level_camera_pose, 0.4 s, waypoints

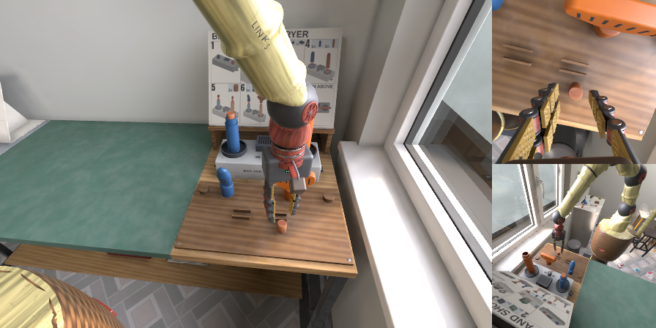R 65 457 354, -1 100 0, 99 1 14, 42. Base. Camera 517, -3 66 75, 100 5 0
R516614339499600500599501514042 B500500500

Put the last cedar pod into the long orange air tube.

R517615337500600499599500514042 B501500500
